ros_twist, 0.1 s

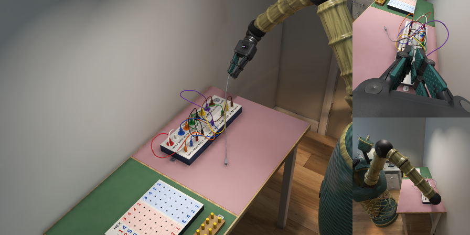R 674 -479 219, 22 81 -54, 96 -26 0, 10. Base. Camera 189 974 1270, 37 -67 -65, -90 -42 -9

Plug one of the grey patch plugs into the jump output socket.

twist: {linear: {x: 0.160, y: -0.058, z: -0.108}, angular: {x: 0.93, y: -0.25, z: 0.05}}
gripper: {position: 0.000}
cmd_vel: {linear: {x: 0.000, y: 0.000}, angular: {z: 0.00}}
